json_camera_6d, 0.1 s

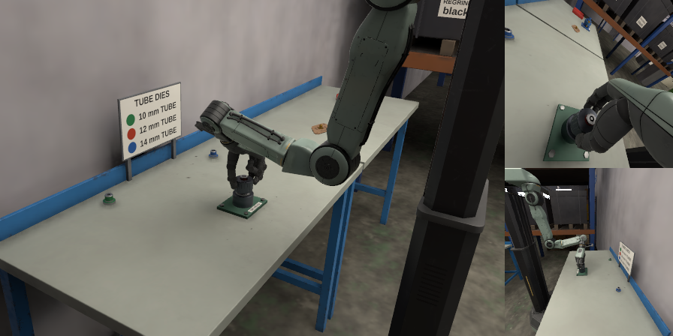R -25 38 1369, -5 91 41, 77 -23 60, 53, tips 20 18 149, 31 91 150, 8 91 150, -13 52 67. Camera 684, 6 -91 -41
{"arm": {"position": [-0.025, 0.038, 1.369], "rotation": [-0.641, -0.342, 0.687, 0.766, -0.225, 0.602], "gripper": 0.053, "thumb": [0.020, 0.018, 0.149], "index": [0.031, 0.091, 0.150], "middle": [0.008, 0.091, 0.150], "ring": [-0.013, 0.052, 0.067]}}

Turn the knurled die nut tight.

{"arm": {"position": [-0.025, 0.038, 1.369], "rotation": [-0.728, -0.312, 0.611, 0.684, -0.265, 0.679], "gripper": 0.054, "thumb": [0.020, 0.018, 0.148], "index": [0.031, 0.092, 0.150], "middle": [0.008, 0.092, 0.150], "ring": [-0.013, 0.052, 0.067]}}
